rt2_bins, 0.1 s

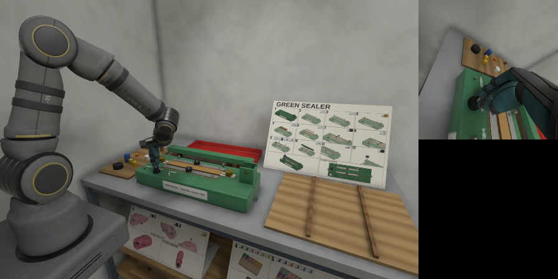R 406 -6 96, 0 6 -100, 52 85 6, 2, tips 13 30 104, 20 45 106, 5 44 104. Base. Camera -125 -499 437, 84 43 -34, 44 -90 -3

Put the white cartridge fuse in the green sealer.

0 128 128 128 128 128 128 239 128 127 128 128 130 128 128 130 128 128 128 128
